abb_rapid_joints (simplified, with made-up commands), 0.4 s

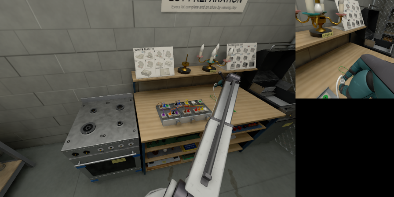R joints 49 101 312 13 -54 30, 709 -658 319, 52 17 -84, 32 -95 0, 0, tips 14 44 122, 16 66 123, 7 34 72, -8 30 65, -17 31 58. Torso joints 692. Base. Camera 38 149 826, 77 -18 -61, -23 -97 0
MoveAbsJ [49.3,100.6,311.9,12.8,-53.9,30.5], v10, fine, tool0;
g_MoveTo 0.0;
Set_thumb [13.6,43.5,121.8];
Set_index [15.6,65.8,122.7];
Set_middle [7.0,33.7,72.1];
Set_ring [-7.7,29.6,64.8];
Set_little [-17.4,30.6,57.8];
Set_torso [692.4];
Set_base [0.0,0.0,0.0];

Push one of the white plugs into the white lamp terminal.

MoveAbsJ [45.0,94.4,325.0,9.1,-46.5,35.2], v300, fine, tool0;
Set_thumb [14.6,59.5,114.3];
Set_index [17.6,50.2,119.1];
Set_middle [7.0,32.7,70.1];
Set_ring [-8.7,28.6,62.8];
Set_little [-16.8,30.8,58.3];
Set_base [-0.2,0.1,0.0];
